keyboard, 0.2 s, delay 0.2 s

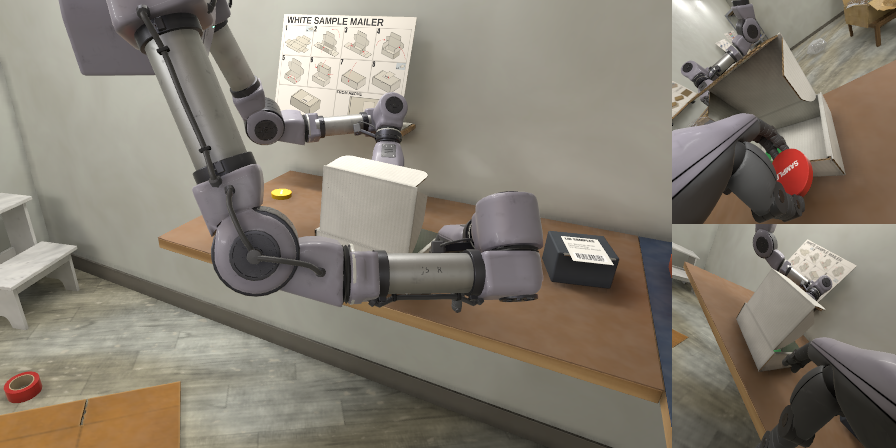R 194 409 666, -1 98 21, -8 -21 98, 96, tips 15 -12 123, 26 106 124, 5 106 125, -11 40 66, -27 38 60. L 109 419 1049, 0 100 -1, 13 1 99, 55, tips 15 -11 124, 24 -81 125, 5 -80 125, -12 -42 56, -28 -40 51. Base. Camera 1350, 1 42 91, 100 -2 0

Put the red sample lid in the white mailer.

L> a16 f23 s22 x15
